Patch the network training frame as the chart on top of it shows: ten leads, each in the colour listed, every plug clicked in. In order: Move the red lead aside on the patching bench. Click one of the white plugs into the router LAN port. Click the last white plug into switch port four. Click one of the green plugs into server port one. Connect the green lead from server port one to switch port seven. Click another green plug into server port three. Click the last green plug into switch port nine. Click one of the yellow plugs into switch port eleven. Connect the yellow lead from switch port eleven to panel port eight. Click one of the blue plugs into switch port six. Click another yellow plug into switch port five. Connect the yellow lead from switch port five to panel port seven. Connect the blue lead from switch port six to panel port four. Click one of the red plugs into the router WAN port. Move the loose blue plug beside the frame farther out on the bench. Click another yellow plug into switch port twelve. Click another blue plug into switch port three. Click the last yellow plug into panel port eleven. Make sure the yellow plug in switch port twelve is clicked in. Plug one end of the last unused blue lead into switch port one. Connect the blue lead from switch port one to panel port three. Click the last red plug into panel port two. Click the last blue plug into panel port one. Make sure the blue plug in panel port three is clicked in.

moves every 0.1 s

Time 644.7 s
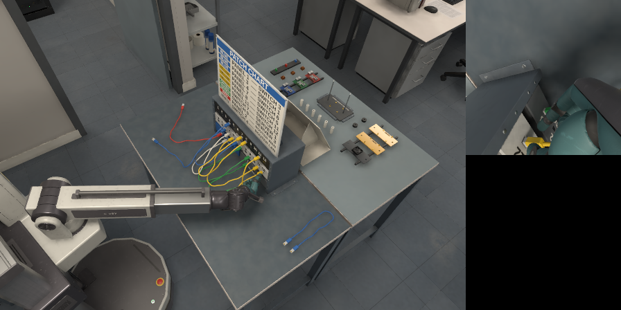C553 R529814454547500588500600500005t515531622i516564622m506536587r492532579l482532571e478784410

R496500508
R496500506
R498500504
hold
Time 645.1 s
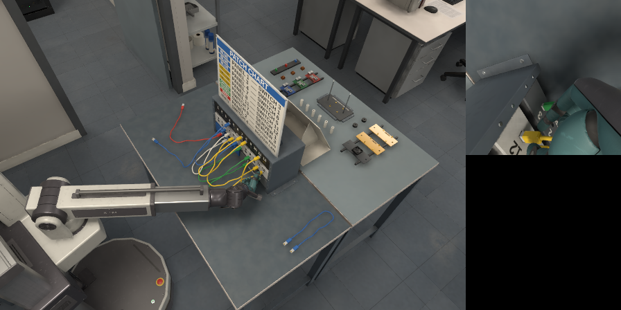C553 R528814456547500588500600500005t515531622i516564622m506536587r492532579l482532571e476784412

hold
R500500501
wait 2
Rl500501500
hold
Rt500502500i500505501
Rt500504500i500502500
Rt500504500i499500500
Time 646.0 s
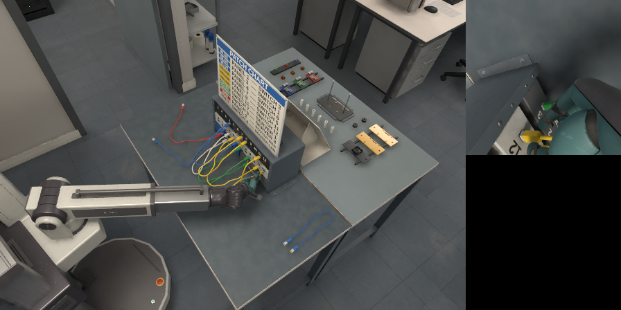C553 R528814456547500588500600500005t515532622i516567623m506536587r492532579l482533570e476784412

Rt500504500i500497500
Rt500504500i500499500
Ri500498500
Rt500503500i501497499
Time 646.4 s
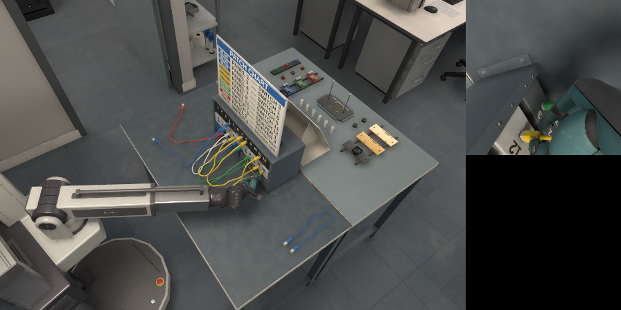C553 R528814456547500588500600500000t515537622i515565623m506536587r492532579l482533570e476784412

Rt500503500i501495499
Rt500503500i500499500
Rt500501500i499507501
Rt502517493i502488497m500499498r500499497l500499499
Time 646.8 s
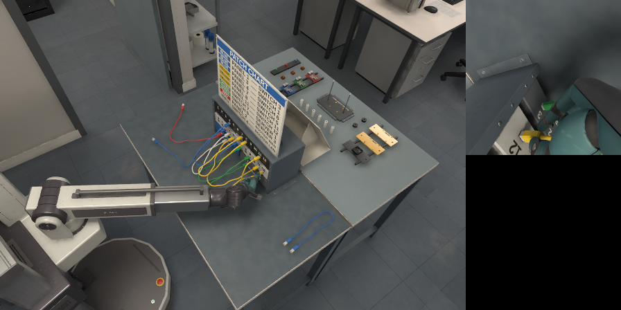C553 R528814456547500588500600500000t515538622i515565623m506537587r492532579l482533570e476784412

Rt505533482i506468488m500498496r500499496l501499496
Rt506540472i508458479m500498496r500499496
Rt506539473m500498496r500499496l502499496
R501500501m500498496r500499496l501499496
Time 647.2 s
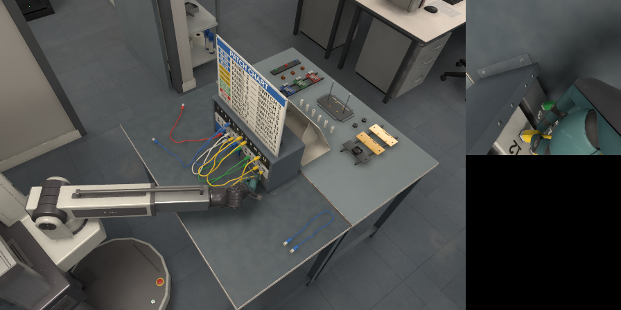C553 R528814456547500588500600500000t516542621i516562622m506536585r492530575l483531566e476784412

R503501502501500503500m500498496r500499496l501499496
R504501502503500505500m500498496r500499496l501499496
R506499503503500505500m500498496r500499496l501500496
R507498504503500505500r500499496
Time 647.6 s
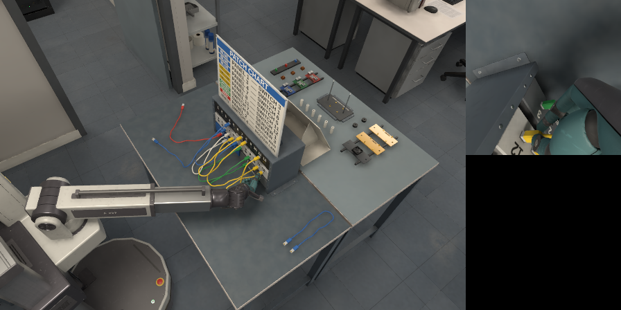C553 R529814456547500588495600503000t515543621i516562622m506536583r492529570l484530561e479783411

R506496505503500505500m501498496r500499496l500500498
R506495506502500505500r500499496l500500498
R506497507502501504500
R506500507502501502500m500499496r500500497l500501499
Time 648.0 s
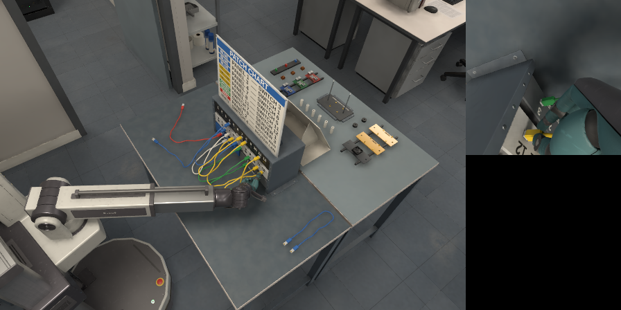C553 R529813456547501588487599505000t514544620i516563622m506536582r492528567l483530558e481782411

R506503507
R507503506501500500500
R508500505m500499496r500501498
R508497505
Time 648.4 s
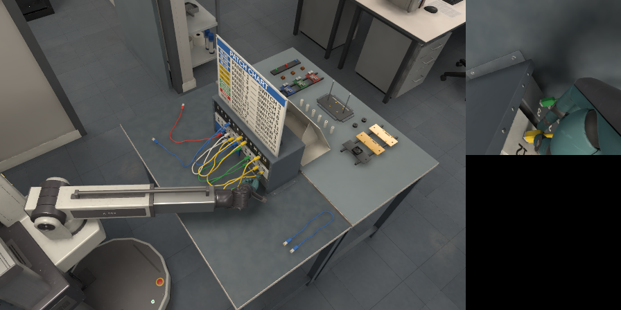C553 R530813456547501588486599506000t512544620i516563622m506537580r492528565l483531557e482783411

R507495506
R506495507m501499496r499500498
R505498507
R505501507
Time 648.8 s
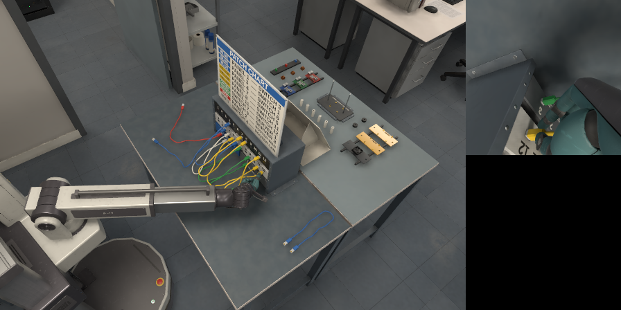C553 R530813456547501588486599506000t512546619i515565623m506537578r492529564l483531557e483782411

hold
hold
Rt510534476m500498497
hold
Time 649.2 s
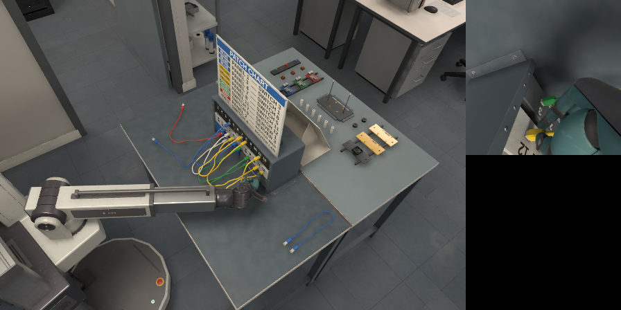C553 R530813456547501588486599506000t512546619i515565623m507537577r492529564l483531557e483783411

Rm500499498
R503500505t509529481i508460483m500499500r500501500l500500502
R501499502t506512493i504475492m500499504r500500504l501500507
R500499501t504492502i501493499m500500509r500501510l500501511
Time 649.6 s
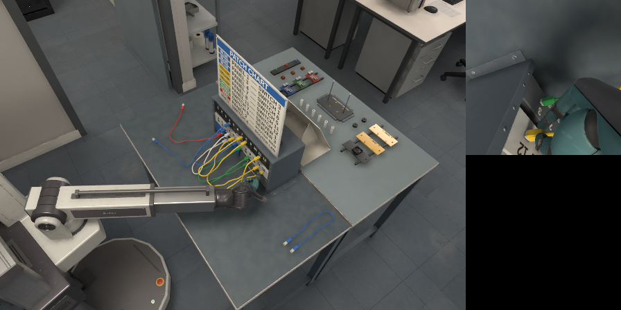C553 R530813456547501588486599506000t512545619i515565623m507536576r492529566l483531559e482783411

Rt503487503i500499500m500500507r500501507l500501511
R501499501t503487503i500499500r499501505
R500500501m500501505r499501504l500500504
R498502501498500495500t500497500r499501504l500501502
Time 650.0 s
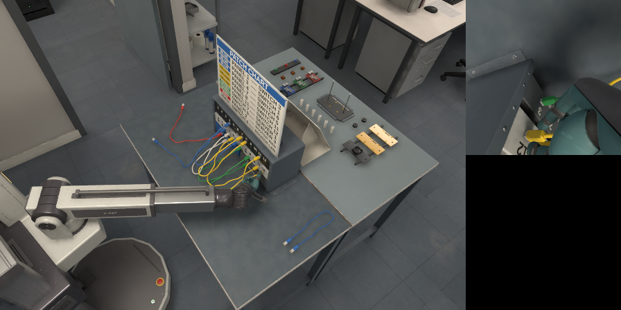C553 R529813456547500588486599507004t516531622i515565623m507536584r491530576l482532569e482783411

R497503501494500488500l500501502
R497502501494500488500t499501500i500498500r500501501
R498501501497500494500
Rr500500499l501500501
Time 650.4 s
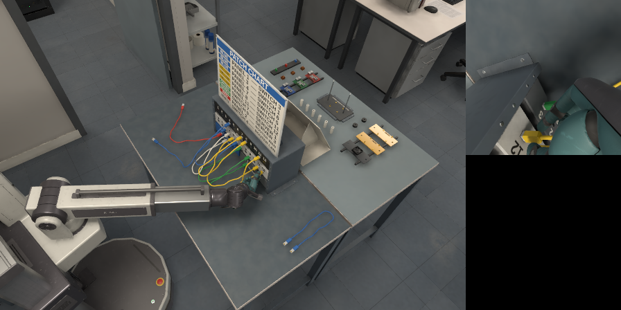C553 R528814456547500588500600500004t515531622i516563622m507537587r491531579l482532570e477784412

hold
Rl501500501
Ri500501500
Rt500501500i500499500
Rt500505499i500496499
Rt500506499i501495499
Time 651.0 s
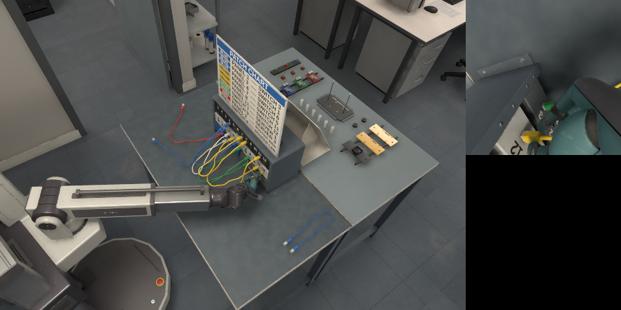C553 R528814456547500588500600500000t515534622i516562622m507537587r491531579l482532570e477784412

Rt500505500i500501500
Rt500504500i499506501
Rt500503500
Rt500504500
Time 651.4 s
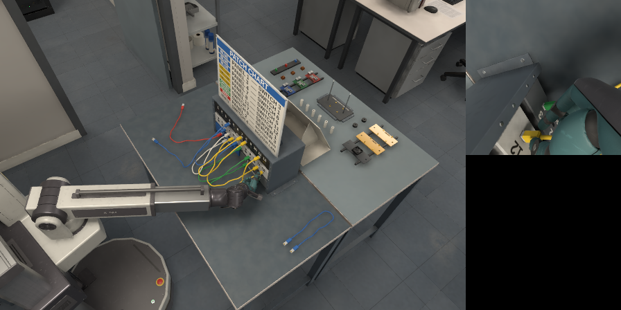C553 R528814456547500588500600500000t515538622i515567623m507537587r491531579l482532570e477784412

Rt500504500
Rt500501500i500498500
Rt502518491i503479495m500498497r500499497l500500498
Rt505533480i507463486m500498496r500499496l501499497
Rt507540472i509457478m500498496r500499496l502499496
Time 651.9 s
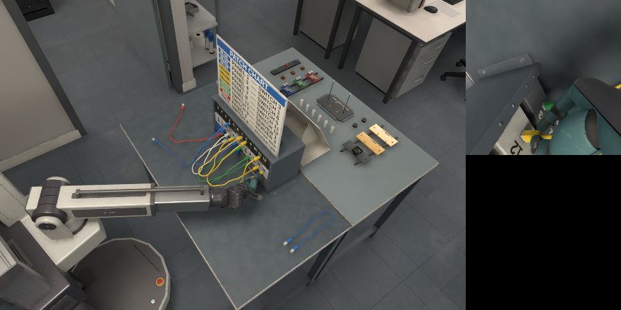C553 R528814456547500588500600500000t515541621i516562622m506537586r491531577l482532569e477784412

Rm500498496r500499496l502500496
R502500501500500501500m500498496r500499496l502500496
R504500502502500504500t507539472i509458477m500498496r500499496l501499496
R505499503503500505500m500498496r500499496l501499496
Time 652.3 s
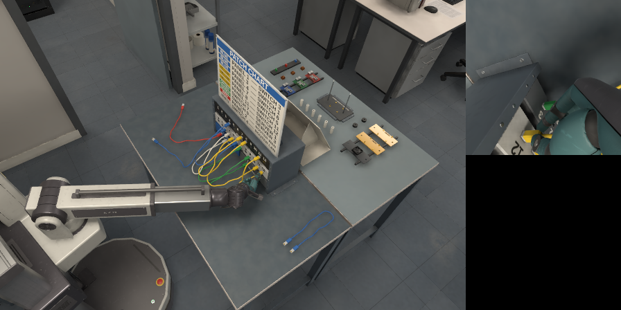C553 R529814456547500588497600501000t515542621i516562622m506537584r491530573l484531563e478784412

R506497504503500505500t507539473m500498496r500499496l500499496
R507495505503501505500m500498496r500499496
R507494506503501505500r500499496l500500498
R506495507502500504500m501498496r500500496l501501498
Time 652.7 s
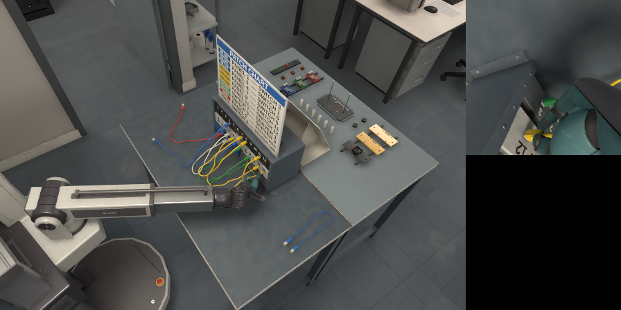C553 R529813456547501588489599505000t514544620i516564622m506537583r491528569l483530559e481782411

R506497508502500503500r500500496
R507500508
R507502507m500499496r500500496
R508501506
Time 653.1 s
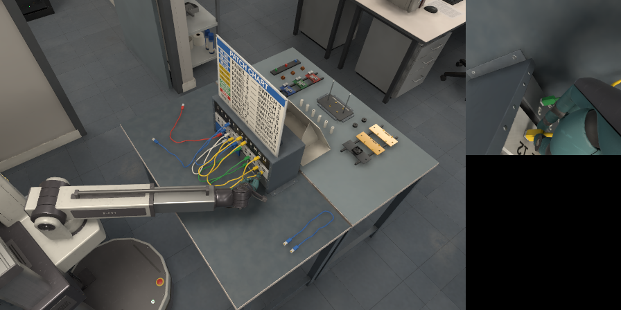C553 R530813456547501588486599506000t513544620i516564622m506538582r492529566l484531557e482783411

R508498506
R508495507
R507494508m500499496
hold
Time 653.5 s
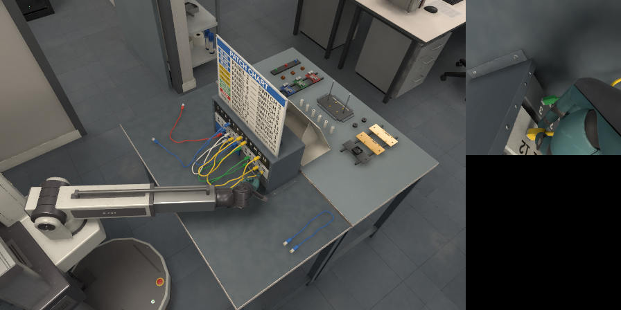C553 R530812457547502588486599506000t512547619i515566623m506538581r492529565l484531557e483782411

R506499508
R505500507
R505500507
hold
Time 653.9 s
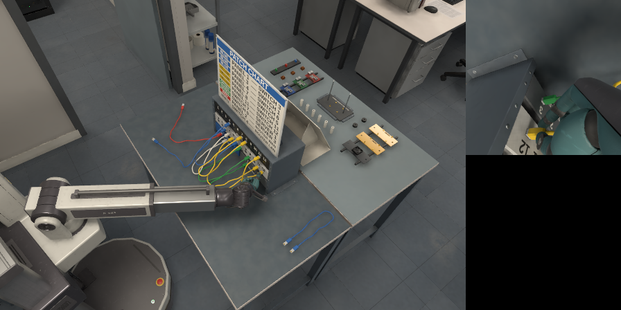C553 R530812457547501588486599506000t512547619i515566623m506539579r492529565l484531557e483782411

hold
R503503505498500493500
R499507503495500487500
R498506502496500490500
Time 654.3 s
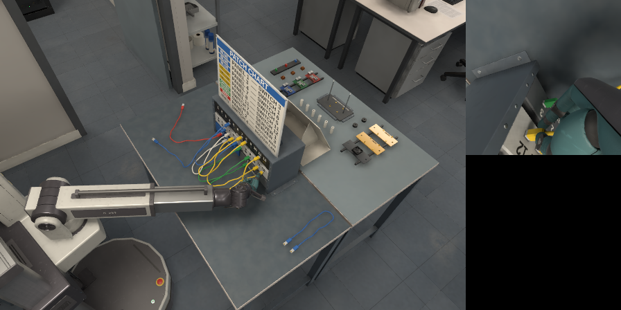C553 R529813457547500588495600502000t512546619i515565623m506538579r492529565l484531556e479783412

R497504500498500496500m501499497l500500501
hold
Rm500498497
hold
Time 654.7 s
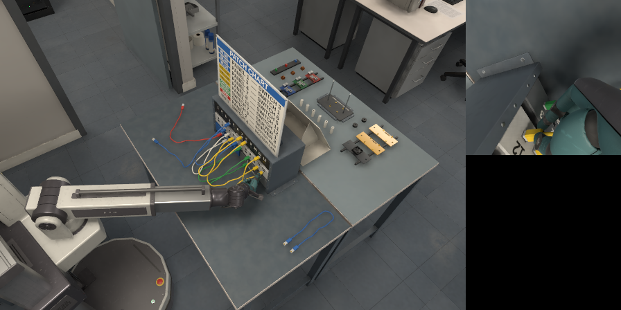C553 R529814457547500588499600501000t513545620i516565623m506537576r492529565l483531556e478784412

hold
R499501500t508532478i508458480r500500499l500500502
R498500500t504516491i504473491m500500502r500500503l500500505
R498500499t502495500i501491498m500500507r500502510l500501511
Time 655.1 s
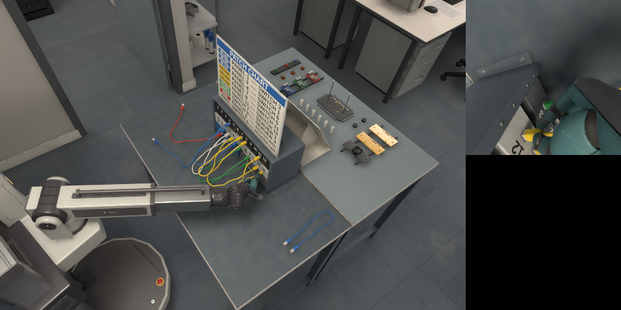C553 R528814457547500588499600501000t515544620i519564623m506536576r492529567l483531559e477784412

R498500499t501487502i499499500m500500510r500502508l500501508
Rt500487502i497500500m500500509r500501506
R500500500t500490501i498501500r499501503l500501503
R501501501500500499500t500497501i498500500r499501503l499501504
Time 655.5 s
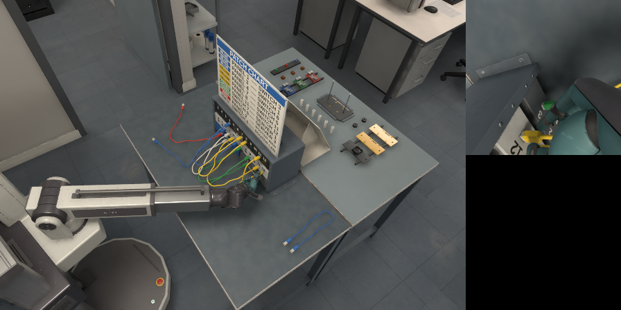C553 R528814456547500588499600501005t515530622i516564623m506536586r491530576l483532567e477783412

R501502501499500499500t500501500l499501505
R500501501499500499500l499502505
Ri500499500l500501505
Rl500501505
hold
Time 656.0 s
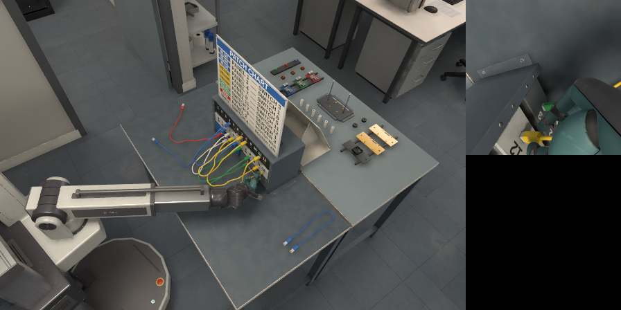C553 R528814456547500588500600500003t515532622i516563622m506536587r491532579l481533572e477784412

Rr500500499l501501502
Rt500499500i500502500
Rt499496500i499505501l502501501
R500500500l502500500
R500500499t500497500
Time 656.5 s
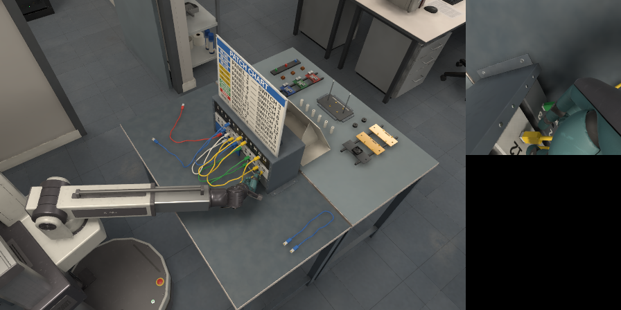C553 R528814456547500588500600500009t515528622i515568623m506536587r491532579l481533573e477784412

R500500499l502500500
R499499498
R498498495l502501500
R496495485499499498500l503501499
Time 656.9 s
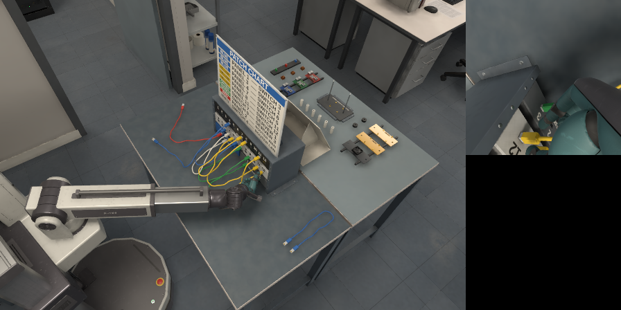C553 R527813454547500588500600500009t515528622i515568623m506536587r491532579l482532573e476783411

R494493476498496495500l502500499
R495497478495489487500l501500499
R499503485491481478500l500500499
R501506489489477473500l501500499
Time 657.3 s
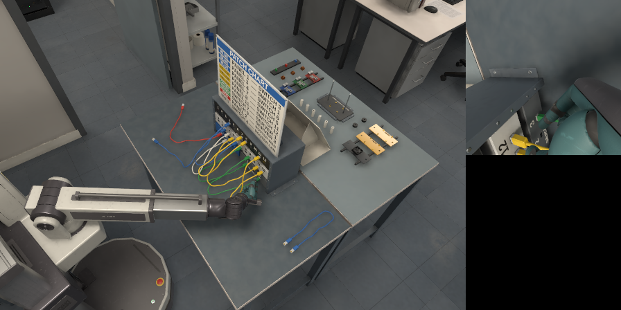C553 R525813445527500596526596492009t515528622i515568623m506536587r491532578l481532571e475784402

R501506490489477472500
R501506491489477473500
R501506491489477473500
R501505491489477473500
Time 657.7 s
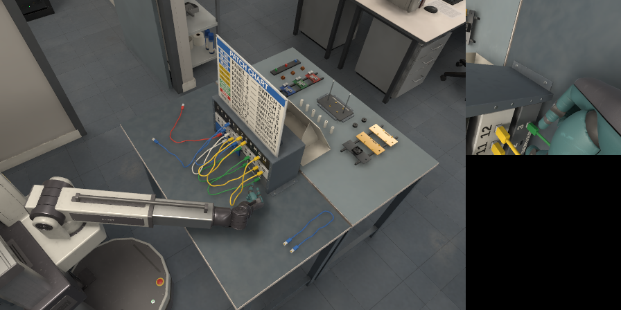C553 R524816441495513599565575494009t515528622i515568623m506536587r491532578l481532571e480788395

R500505492489477473500
R500505492489477473500
R500504492489477473500
R500503493488477473500
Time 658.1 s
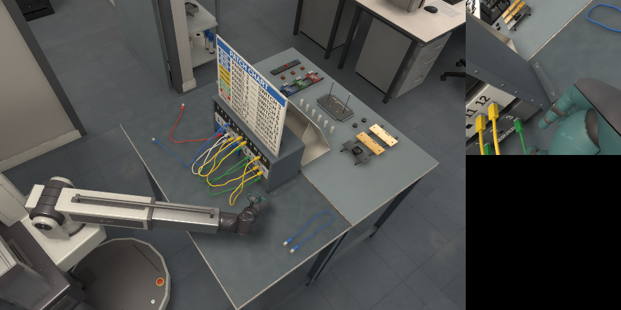C553 R523819437472536589590543511009t515528622i515568623m506536587r491532578l481532571e486789390

R499504494488477473500
R498504494489477473500
R498504493489477473500
R498505493489478472500
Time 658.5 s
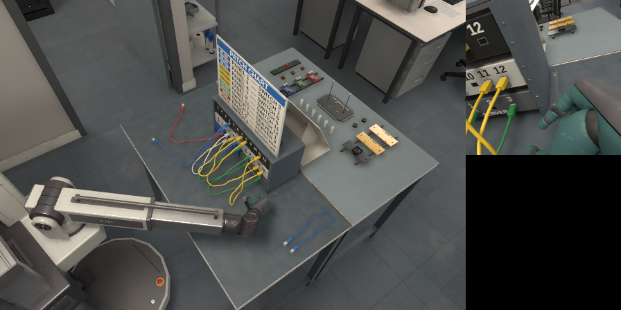C553 R522822433465564568592509539009t515528622i515568623m506536587r491532578l481532571e490787388

R497505493489478472500
R496505493490477473500
R496505493490475474500
R496504493490474475500
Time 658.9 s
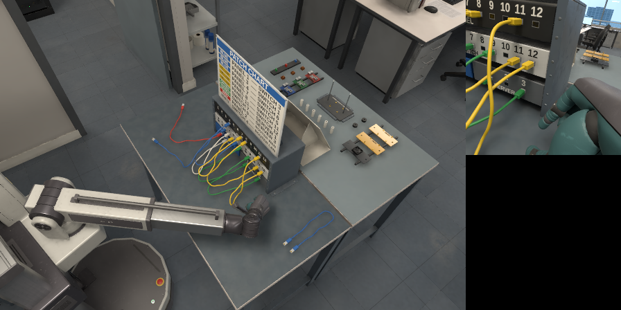C553 R521825428476586545570483569009t515528622i515568623m506536587r491532578l481532571e491786387

R496504492491474475500
R496504491492473476500
R496504491492471478500
R496504491492470479500
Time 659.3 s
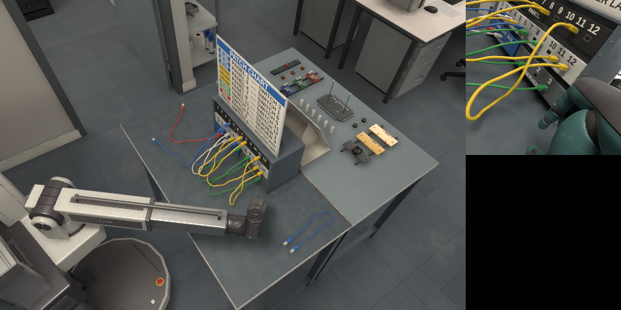C553 R520827423494596527527475593009t515528622i515568623m506536587r491532578l481532571e493784386

R496504490492470480500
R497504489493469482500
R497504489493468483500
R497504488493467484500
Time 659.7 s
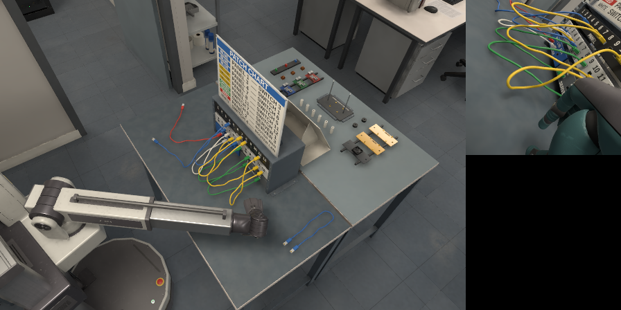C553 R519829418512598518475485596009t515528622i515568623m506536587r491532578l481532571e498782385

R496503488493467486500
R497502490494470488500
R498501492496476491500
R499500495498486495500
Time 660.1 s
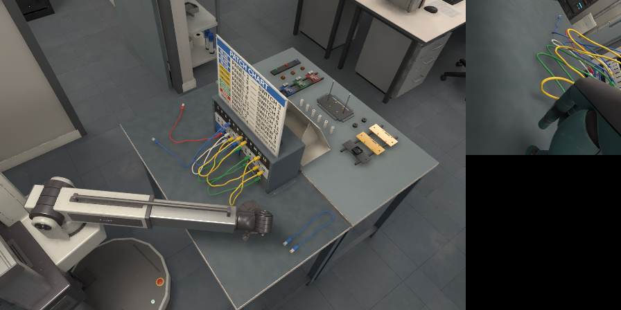C553 R518829413521596518440498580009t515528622i515568623m506536587r491532578l481532571e502780387

R500500499499495499500
hold
hold
B500499500
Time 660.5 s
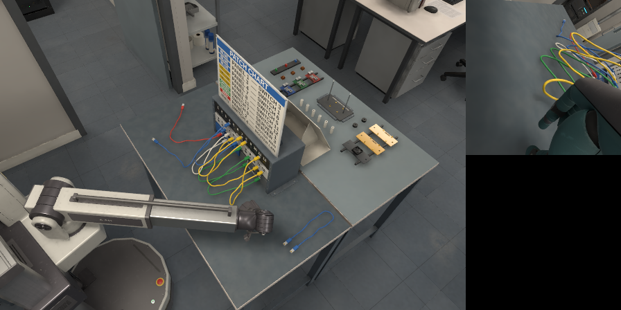C553 R518829413521596518436499577009t515528622i515568623m506536587r491532578l481532571e503779387

B502492500
B506481500
B509468500
B512457500
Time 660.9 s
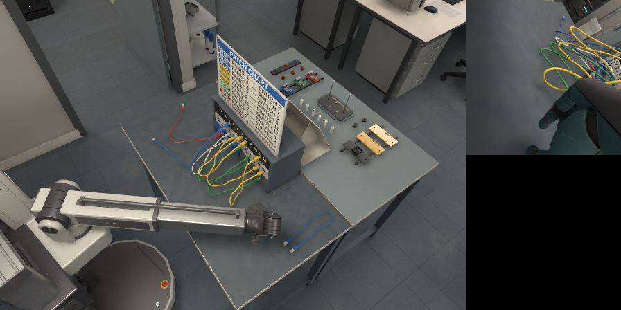C553 R527829408521596518436500577009t515528622i515568623m506536587r491532578l481532571e511779384

B515448500
B516444500
B516443500
B515445500
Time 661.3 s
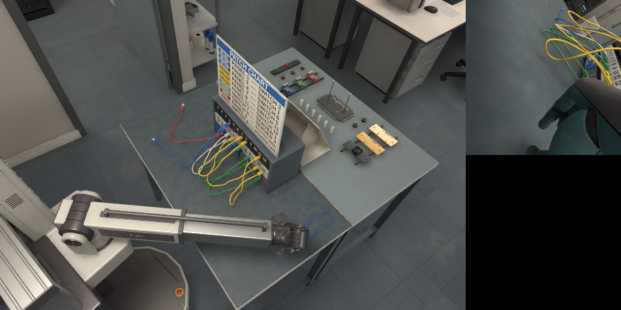C553 R548830398521596518436499577009t515528622i515568623m506536587r491532578l481532571e533779373

B514450501
B511460501
B508472500
B504485500
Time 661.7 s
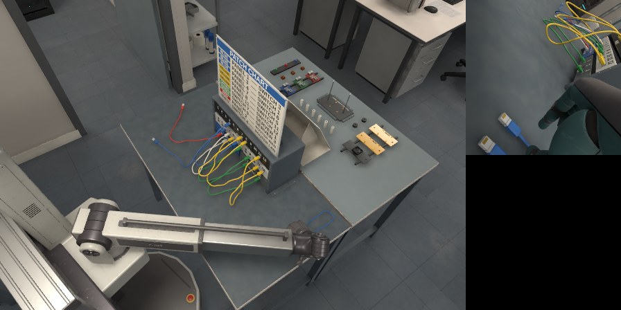C553 R565830390521596518436499577009t515528622i515568623m506536587r491532578l481532571e549779365

hold
hold
hold
hold
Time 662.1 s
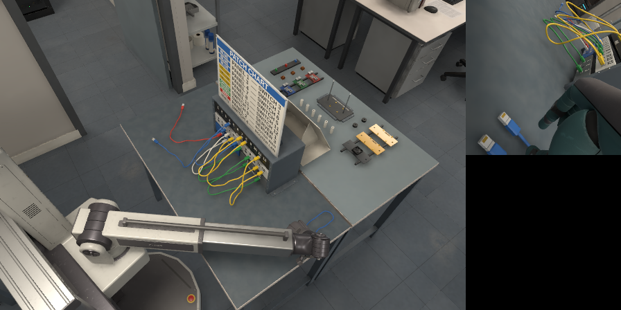C553 R565829390521596518436500577009t515528622i515568623m506536587r491532578l481532571e550779364

R497509503500501500500
R493517505500502500500
R492520506499502500500
R493520506499502500500
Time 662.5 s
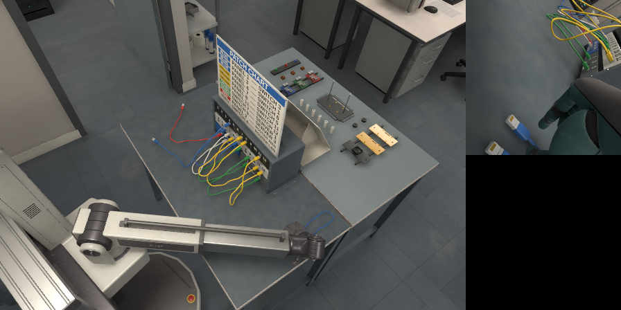C553 R562837392521596517438500578009t515528622i515568623m506536587r491532578l481532571e547784365

R495521504
R498520503
R499515502
R500507501
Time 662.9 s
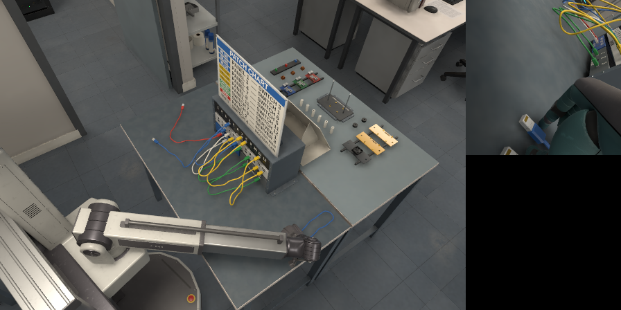C553 R561844392522596517439500579009t515528622i515568623m506536587r491532578l481532571e546791366

R500503501
hold
hold
Rt501503500i501495499
Rt501504500i501494499
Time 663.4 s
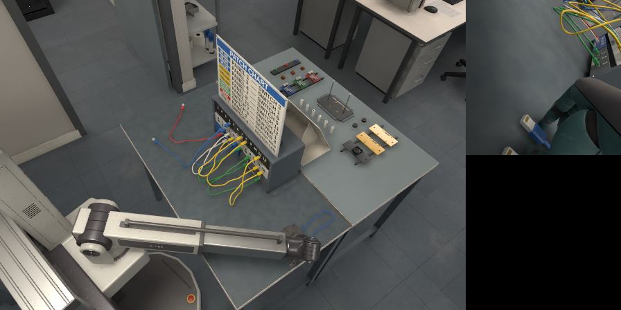C553 R561844392522596516439500579008t514528622i515567623m506536587r491532578l481532571e546791366

Ri501496499
Rt501504500i500501500
Rt501505500i499503501
hold
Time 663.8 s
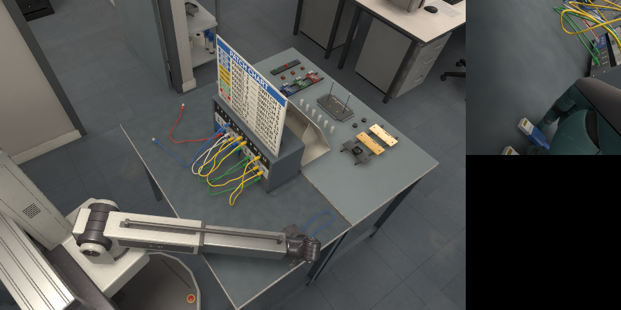C553 R561844392522596516439501579006t514529622i516565622m506536587r491532578l481532571e546791366

Rt501506500i499506501
Rt501507499
Rt501507499i500504500
Rt501507499
Rt501507499
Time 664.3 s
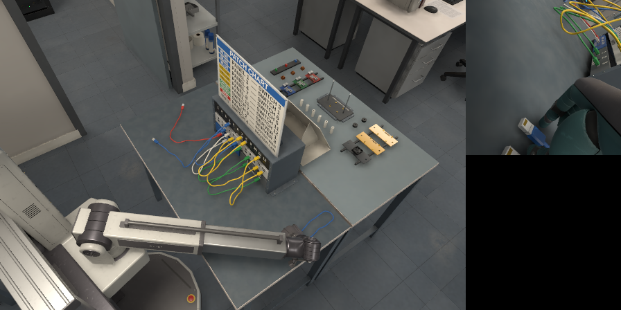C553 R561843392522596516439501579008t514530623i515570623m506536587r491532578l481532571e546791366

hold
Rt501507499
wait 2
Rt501506498i500493499
Rt502516494i502483497m500499497r500499497l501500498
Rt504527489i504473493m500498496r500499496l502499496
Rt505531485i505472490m500498496r500499496
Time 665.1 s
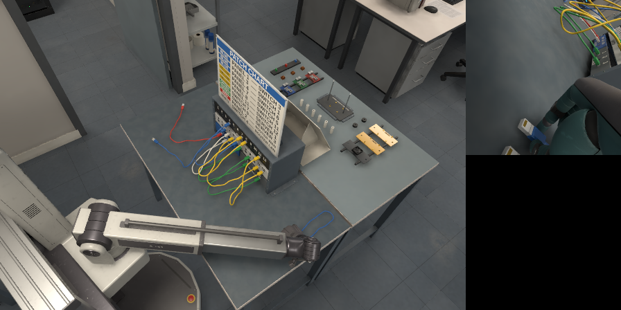C553 R562844392522596516439501579000t514536621i516560622m506535584r491531576l482532569e546791366

Rm500498496r500499496l502500496
R500503502t505529486i505473489m501498496r500499496l502500496
R500504502m501499496r500499496l501500496
R500502502m500499496r500499496l501500496
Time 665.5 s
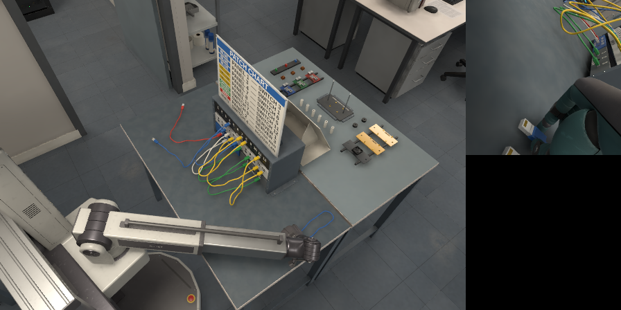C553 R561844392522596517439500579000t513537621i516560622m507533580r491530572l483531563e546792366

R500496502t506528486m500499496r500499496l501500496
R500487502m500499496r500499496l501500496
R500478501t505524488i504475490m500499496r500499496l501500497
R500477501t504516494i503484495m500499496r500500496l500500497
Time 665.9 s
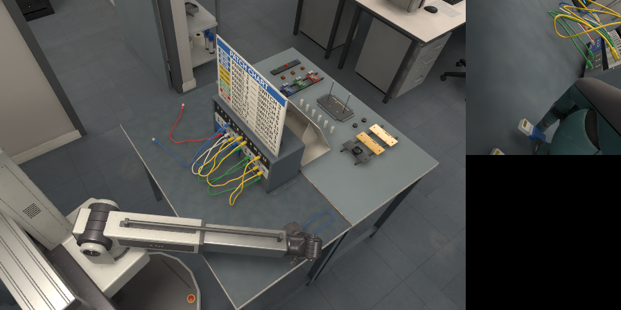C553 R561837392522596517438500579000t513538621i518560622m507532575r492528567l483531558e546787366

R500481501t503512496i501489497m500500496r500500496
R501487501
Rm500501498r500500497
Rm500501498
